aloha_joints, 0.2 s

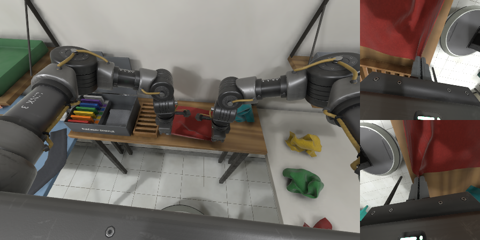R joints 85 13 -116 96 -64 -10 83, 486 -113 46, 4 0 -100, 100 0 4, 2. L joints 82 13 -108 92 -70 -11 79, 497 99 50, 4 -1 -100, -100 0 -4, 2. Torso joints 794. Base. Head 6 54. Camera 122 8 680, 58 6 -81, 10 -99 0
[1.430, 0.223, -1.889, 1.611, -1.214, -0.187, 1.379, 0.02, 1.490, 0.229, -2.018, 1.680, -1.113, -0.167, 1.440, 0.02, 0.794, 0.000, 0.000, 0.000, 0.100, 0.951]

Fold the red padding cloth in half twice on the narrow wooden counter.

[1.463, 0.216, -1.876, 1.564, -1.227, -0.142, 1.342, 0.00, 1.528, 0.221, -2.030, 1.649, -1.101, -0.125, 1.420, 0.00, 0.794, 0.000, 0.000, 0.000, 0.100, 0.951]
